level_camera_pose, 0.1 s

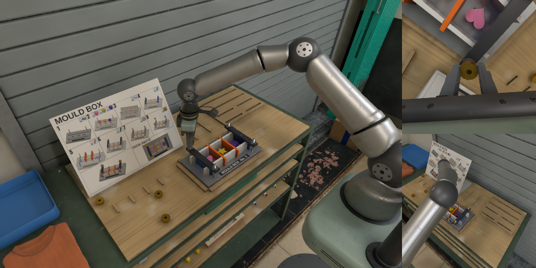R -41 687 772, 0 100 0, -9 0 -100, 28. Camera 807, 0 64 77, 100 0 0
R490672443500600500491500400028

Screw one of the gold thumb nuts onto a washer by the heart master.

R490674443500600500491500400001
